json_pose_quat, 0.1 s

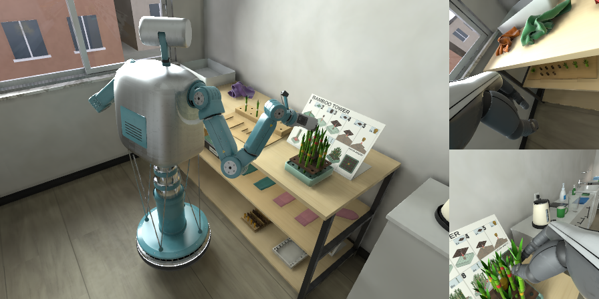R 296 -612 299, 75 10 -66, 14 -99 2, 0, tips 15 36 125, 17 57 126, 7 45 63. L 325 500 58, 0 0 -100, -82 -57 0, 12, tips 15 -27 124, 15 -67 125, 6 -43 74. Base. Camera -726 -954 879, 65 50 -57, 62 -78 2
{"right": {"position": [0.296, -0.612, 0.299], "rotation": [0.021, -0.908, -0.069, -0.414], "gripper": 0.000, "thumb": [0.015, 0.036, 0.125], "index": [0.017, 0.057, 0.126], "middle": [0.007, 0.045, 0.063]}, "left": {"position": [0.325, 0.500, 0.058], "rotation": [0.000, 0.887, -0.463, 0.003], "gripper": 0.012, "thumb": [0.015, -0.027, 0.124], "index": [0.015, -0.067, 0.125], "middle": [0.006, -0.043, 0.074]}, "base": [0.000, 0.000, 0.000]}

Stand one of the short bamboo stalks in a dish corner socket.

{"right": {"position": [0.290, -0.642, 0.254], "rotation": [0.018, -0.916, -0.059, -0.396], "thumb": [0.017, 0.047, 0.121], "index": [0.018, 0.045, 0.122]}, "left": {"rotation": [0.000, 0.887, -0.462, 0.002], "gripper": 0.013, "thumb": [0.016, -0.028, 0.124], "index": [0.015, -0.066, 0.125]}}
